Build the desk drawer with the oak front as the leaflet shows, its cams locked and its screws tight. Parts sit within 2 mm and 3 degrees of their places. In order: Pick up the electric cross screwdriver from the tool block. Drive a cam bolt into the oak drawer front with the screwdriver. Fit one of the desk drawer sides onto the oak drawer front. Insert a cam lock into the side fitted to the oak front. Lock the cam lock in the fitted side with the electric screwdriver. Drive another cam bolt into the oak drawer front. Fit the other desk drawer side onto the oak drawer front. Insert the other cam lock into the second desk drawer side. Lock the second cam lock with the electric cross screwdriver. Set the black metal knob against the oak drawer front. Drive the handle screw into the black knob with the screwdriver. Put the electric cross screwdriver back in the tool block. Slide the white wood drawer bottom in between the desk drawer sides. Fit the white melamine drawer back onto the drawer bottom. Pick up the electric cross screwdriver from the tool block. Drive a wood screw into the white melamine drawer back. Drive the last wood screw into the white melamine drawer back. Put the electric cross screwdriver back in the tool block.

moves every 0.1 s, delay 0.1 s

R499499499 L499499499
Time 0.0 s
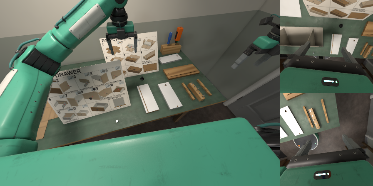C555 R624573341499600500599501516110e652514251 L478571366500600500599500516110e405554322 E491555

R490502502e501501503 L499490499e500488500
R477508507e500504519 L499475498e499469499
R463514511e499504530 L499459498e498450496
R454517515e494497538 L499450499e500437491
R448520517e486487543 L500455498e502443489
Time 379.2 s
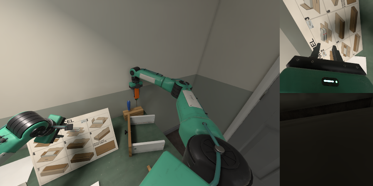C530 R490609432500600500587500550042e562564372 L397607334482583553485551415042e365590226 E454530

R501501496
R502504494
R503506494
R502505495
R501502496
hold
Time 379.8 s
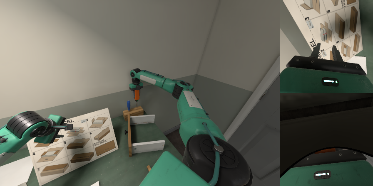C530 R491612430500600500587500550042e564565371 L397607334482583553485551415042e365590226 E454530

hold
hold
R501499499
R500501499
R500502498500501500500
R500502498
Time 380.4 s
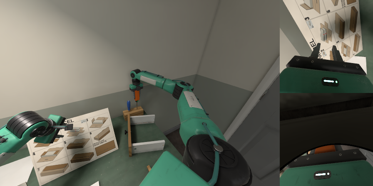C530 R491613430500600500587500550042e564566371 L397607334482583553485551415042e365590226 E454530

R501502498
R501502498
R500501498501500500500
R500501499
hold
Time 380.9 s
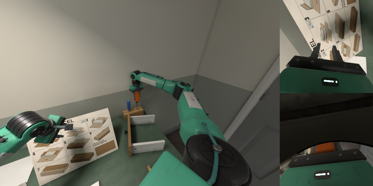C530 R491616430500600500587500549042e564567371 L397607334482583553485551415042e365590226 E454530

hold
hold
R500505498
R499513498
R500516498
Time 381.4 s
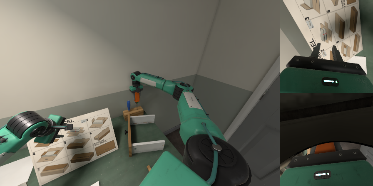C530 R491617430500600500587500549042e564567371 L397607334482583553485551415042e366590226 E454530

R500515498
R499515498500499501500e496504501
R500515498e495503502
R499508498
hold
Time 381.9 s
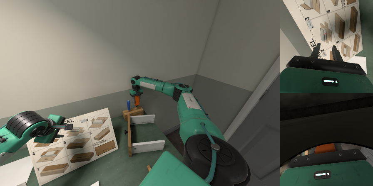C530 R491628430500600500587500550042e564569371 L397606334482583553485551415042e365589226 E454530

hold
hold
R499498498
R499499498
R499501498
R499502498
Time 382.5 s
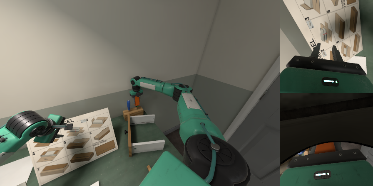C530 R491628430500600500587499550042e564569371 L397606334482583553485551415042e365589226 E454530

R499502498
R499502498
R499502498
R500497498500500500500
R499497498500500501500
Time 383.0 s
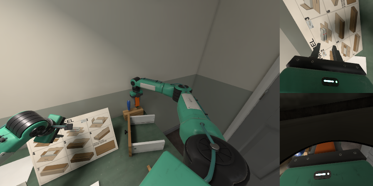C530 R491630430501600500587499550042e564570371 L397606334482583553485551415042e365589226 E454530

hold
hold
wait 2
R499498498499500501524
hold
hold
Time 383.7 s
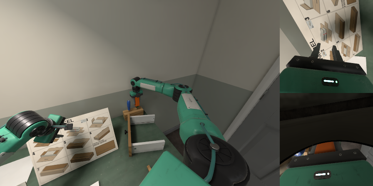C530 R491630430500600500587500550048e564570371 L397606334482583553485551415042e365589226 E454530

hold
R501497499
R500484499
R500469499
R500461499
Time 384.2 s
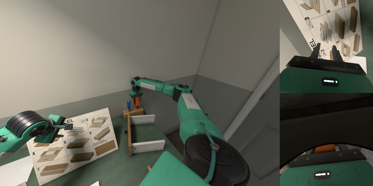C530 R491627430500600499587501550066e564570371 L397606334482583553485551415042e365589226 E454530

R501460498
R501460499
R500461499
R500475499
R500490498
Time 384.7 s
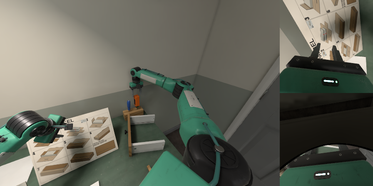C530 R491609430500600500587501550066e563564372 L397606334482583553485551415042e365589226 E454530

hold
hold
hold
R500495499e497494501 L500495498e501497501
R500488499e497487501 L500489498e501490501
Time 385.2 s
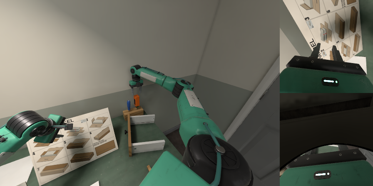C530 R491605430500600499587500550066e563563372 L397606334482583553485551415042e365589226 E454530

R500481498e497481501 L500482498e501483501
R500476497e497478501 L500476498e500478501
R500471498e496477501 L500471499e500475503
R500474498e496480501 L500474499e500478503
R500479499e497483501 L500480498e501482502
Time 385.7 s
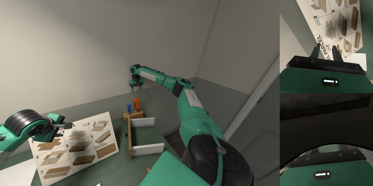C530 R491603430500600500587500550066e563563372 L397604334482583553485551415042e365589227 E454530

R500481499e497483501 L500482498e501483501
R500480498e497482501 L500481498e501482501
R500480498e497481501 L500481498e501482501
R500479498e497481501 L500479498e501481501
R500479498e497480501 L500479499e501480501
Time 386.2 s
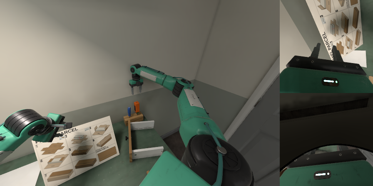C530 R491603430500600500587500550066e563563372 L397604334482583553485551415042e365590227 E454530

R500481498e497480501 L501481499e501480501
R500486499e497483501 L500487498e501485500
L500494498e501493500
hold
hold
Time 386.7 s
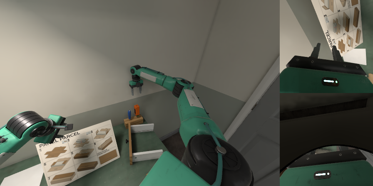C530 R491605430500600500587500550066e563562372 L397606334482583553485551415042e365590226 E454530

hold
hold
hold
B500503498
R500498498 B500508496
B500515493
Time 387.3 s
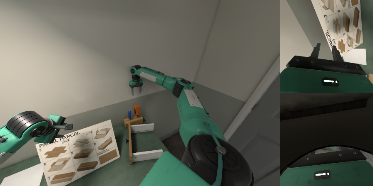C530 R491605430500600499587501550066e563562371 L397606334482583553485551415042e365590226 E454530

B500521490
B499526487
B499532484
B500538481
B500543478
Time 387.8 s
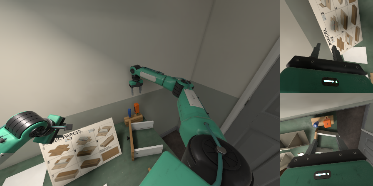C530 R491605430500600500587500550066e563562371 L397606334482583553485551415042e365590226 E454530

B500547476
B500553474
B500557472
B500560470
B500563468
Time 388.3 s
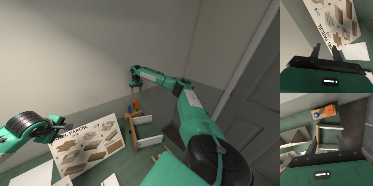C530 R491605430500600499587501550066e563562371 L397606334482583553485551415042e365590226 E454530

B501567466
B501570465
B501571464
B500573463
B500574463
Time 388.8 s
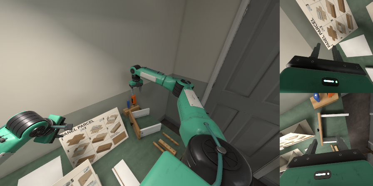C530 R491605430500600500587500550066e563562372 L397606334482583553485551415042e365590226 E454530

B501574463
B501574463
B501574463
B501573463
B501571464
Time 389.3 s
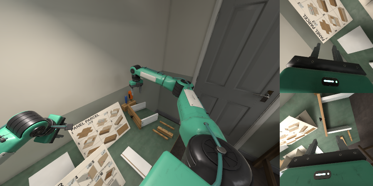C530 R491605430500600500587500550066e563562372 L397606334482583553485551415042e365590226 E454530

B500570465
B500566467
B500564468
B500560470
B500556472
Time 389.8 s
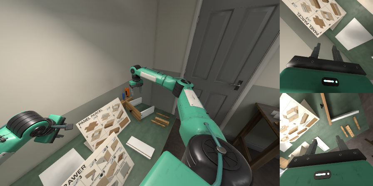C530 R491605431500600500587500550066e563562369 L397606334482583553485551415042e363590226 E454530

B500553474
B500547476
B500542478
B500538481
B500532484
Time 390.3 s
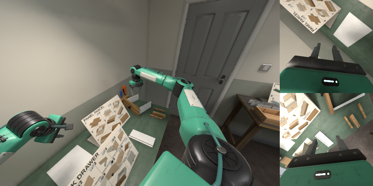C530 R491605431500600500587500550066e564562372 L397606334482583553485551415042e366590227 E454530

B500526487
R501499499 B500521489
B499515492
B499509496
hold
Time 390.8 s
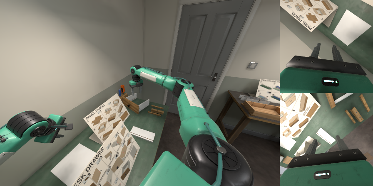C530 R492605431500600500587500550066e564562372 L398606334482583553485551415042e366590227 E454530

hold
hold
hold
hold
hold
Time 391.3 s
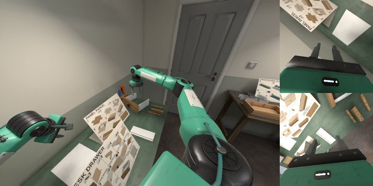C530 R491605430500600499587501550066e563562371 L397606334482583553485551415042e365590226 E454530

hold
hold
L510503496500494491500
L521508492499488482500
L527510490497483474500
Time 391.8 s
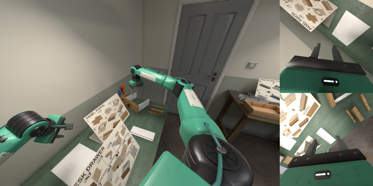C530 R491605430500600500587500550066e563562371 L399607334485584552490552415042e366591226 E454530

L529510490495479469503
L528510491492477467500
L526509491489476467495
L525508491487476469500
L525508490485477470500
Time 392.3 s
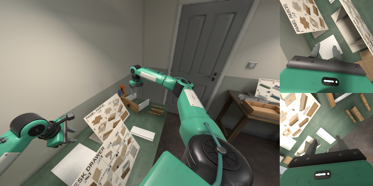C530 R491605430500600500587500550066e563562372 L412612330512589543543535417044e373604229 E454530

L525508490482477471500
L527507490480477472500
L529508489477477474500
L530510490477479476500
L526513494482485483500
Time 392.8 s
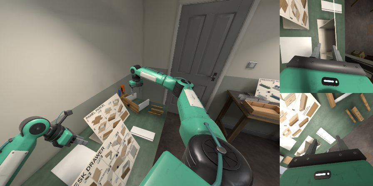C530 R491605430500600500587500550066e563562371 L428617325547585525580470449040e382616232 E454530

L519515498489491491500
L511510499495496496500
hold
L500499498
hold
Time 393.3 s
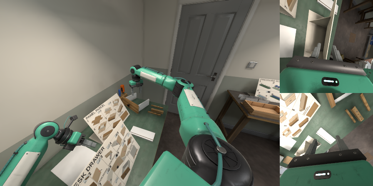C530 R491605430500600500587500550066e563562371 L437623324558579518580448470040e388622232 E454530

hold
hold
L511506499
L520513500501500501500
L522517500
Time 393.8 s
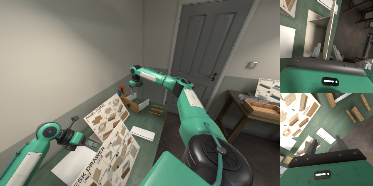C530 R491605430500600500587500550066e563562371 L440625324558579518580448469040e389623232 E454530

L519515501501500501500
L515515502
L512515502
L511515502
L511514501
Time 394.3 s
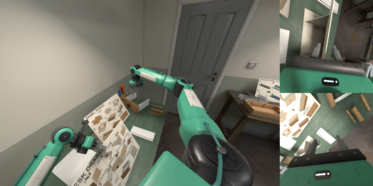C530 R491605430500600500587500550066e563562371 L448633325557580518581450469040e393627233 E454530

L507508500
L502502500
hold
L500499498500500500460
L500499498
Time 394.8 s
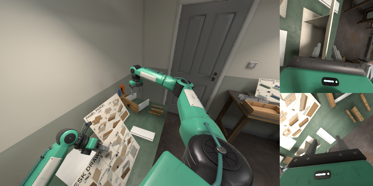C530 R491605430500600500587500550066e563562371 L451637326557580518581450469040e396629233 E454530

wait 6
L500498499
hold
L500498498
hold
hold
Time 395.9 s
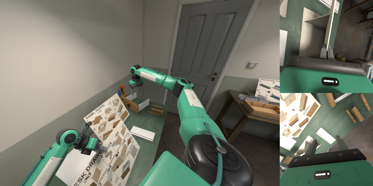C530 R491605430500600500587500550066e563562371 L450637326557580518581450469003e395629233 E454530

hold
L500496499
L500494499
L500493498
L500494498
L500493498
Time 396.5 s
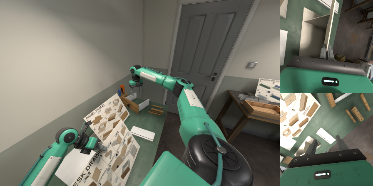C530 R491605430500600500587500550066e563562371 L450636326557580518581450469003e395629233 E454530

L500493498
L500493499
L500494499
hold
hold
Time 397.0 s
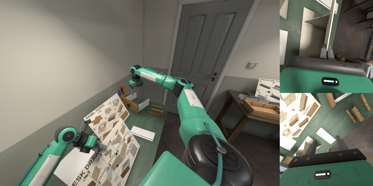C530 R491605430500600500587500550066e563562371 L450633326557580518581450469003e395628234 E454530

hold
R491502486500498500500 L495497486
R480506474500496500500 L489496472
R470509462500491500500 L483496460
R464510455500486500540 L480496453
R462512452500483500540e486503503 L480497451
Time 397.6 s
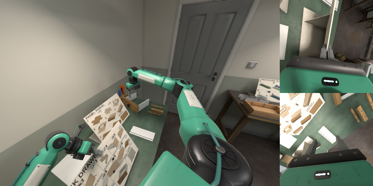C530 R484608421500600499583500556066e562564371 L446632316557580519581450469003e390630225 E454530

R463513452500481500534 L480497450
R464513453500478500500 L480498451
R463513453500476501500 L480498451
R463512453500476501500 L480499450
R463513453499475500500 L480499450
